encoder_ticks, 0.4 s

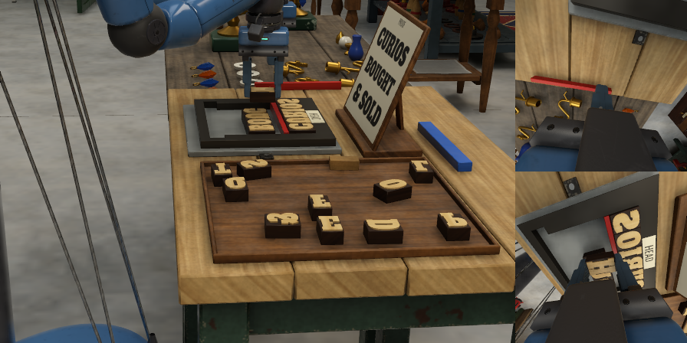R joints -35 15 92 0 -107 -42, 445 34 73, 0 -1 -100, 97 -23 0, 49. L joints 5 15 93 0 -108 -102, 520 250 82, 0 0 -100, -99 13 0, 0. Torso joints 739. Base. Camera 39 -1546 536, 23 90 -36, 97 -24 2
1654,2215,3093,2042,833,1567,49,2100,2215,3110,2050,819,889,0,739,0,0,2048

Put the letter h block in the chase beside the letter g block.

1612,2227,3062,2047,853,1545,39,2100,2215,3110,2050,819,889,0,739,0,0,2048
